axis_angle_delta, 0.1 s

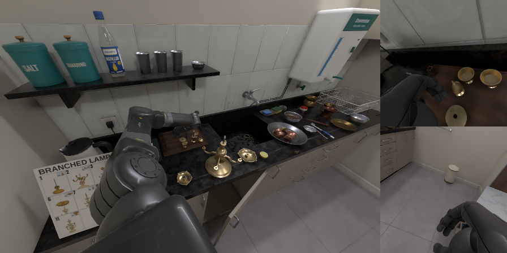R 97 -732 222, 9 32 -94, 96 -27 0, 19, tips 15 30 124, 23 64 125, 7 64 125, -10 40 66, -22 39 59. L 348 665 60, 12 9 -99, 57 -82 0, 53, tips 15 -13 124, 24 -81 125, 6 -81 125, -10 -40 66, -21 -39 59. Base. Head 57 38. Camera 36 72 667, 43 66 -62, 84 -54 0

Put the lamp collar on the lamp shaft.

right position: -0.1 0.0 0.0; rotation: -0.15 -0.98 -0.14 0.1; thumb: 0.0 0.0 0.0; index: 0.0 -0.1 0.0; middle: 0.0 0.0 -0.1; ring: 0.0 0.0 0.0; little: 0.0 -0.1 -0.1
left position: 0.8 0.1 -0.4; rotation: 0.25 -0.18 0.95 2.1; gripper: 5.3; thumb: 0.0 0.0 0.0; index: 0.0 0.0 0.0; ring: 0.0 0.0 0.0; little: 0.0 -0.1 -0.1
base: 0.0 0.0 0.0
